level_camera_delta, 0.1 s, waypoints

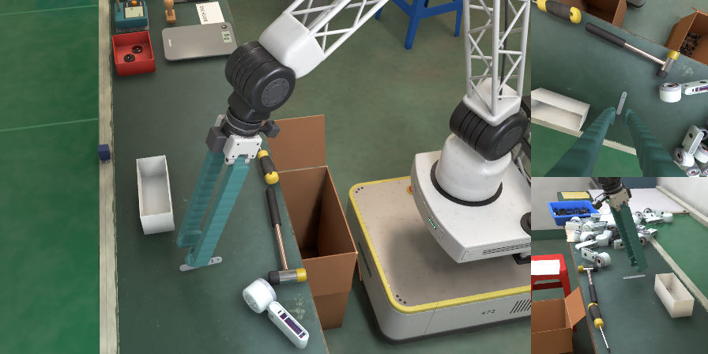R -141 966 687, -33 93 -17, 44 -1 -90, 25. Camera 1034, 0 74 67, 100 -1 0

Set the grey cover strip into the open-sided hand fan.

R500508498506510487500
